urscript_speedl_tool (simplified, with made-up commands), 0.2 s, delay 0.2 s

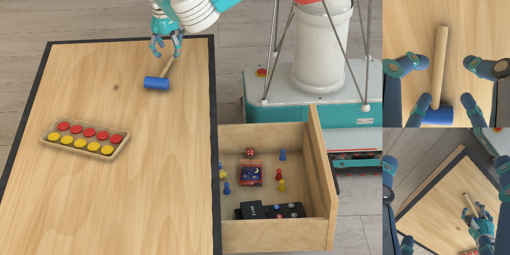R -68 772 1841, 0 100 0, -1 0 -100, 126, tips 0 -73 123, 72 0 123, 0 72 123, -72 0 123. L -125 1026 1623, 5 100 7, 80 -8 59, 55, tips 0 34 123, 34 0 123, 0 -34 123, -34 0 123. Camera 1463, -4 63 77, 100 6 0

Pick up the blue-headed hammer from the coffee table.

right: speedl(in_tool([0.000, 0.000, 0.000, 0.00, 0.00, 0.00]), a=5)
right: rq_move(0)
right: set_thumb([0.000, 0.000, 0.000])
right: set_index([0.000, 0.000, 0.000])
right: set_middle([0.000, 0.000, 0.000])
right: set_ring([0.000, 0.000, 0.000])
left: speedl(in_tool([0.025, -0.004, -0.001, 0.13, -0.05, 0.15]), a=5)
left: rq_move(143)
left: set_thumb([0.000, 0.000, 0.000])
left: set_index([0.000, 0.000, 0.000])
left: set_middle([0.000, 0.000, 0.000])
left: set_ring([0.000, 0.000, 0.000])
